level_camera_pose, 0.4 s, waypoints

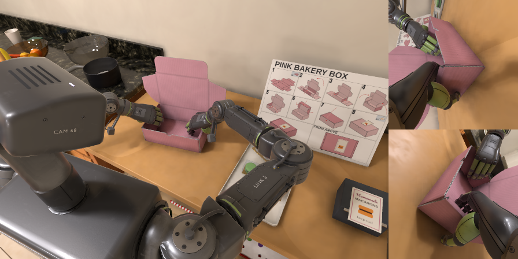R -16 695 687, 11 95 28, -94 1 33, 71, tips 15 2 124, 19 89 125, 4 89 125, -13 84 122, -27 86 109. L -222 681 765, 18 81 56, -95 -1 32, 15, tips 16 -35 123, 21 -65 126, 4 -64 125, -13 -62 121, -27 -62 109. Base. Camera 714, -5 69 72, 100 7 0
R496674422511595528406501533071t500500500i500500500m500500500r500500500l500500500 L444670441518581556405499532015t500500500i500500500m500500500r500500500l500500500 B500500500

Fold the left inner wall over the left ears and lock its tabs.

R496676421513596526406504533071i502499501m500499500 L445674442522570568405499531000t504472488i499519494m501508497r501502499l500503500
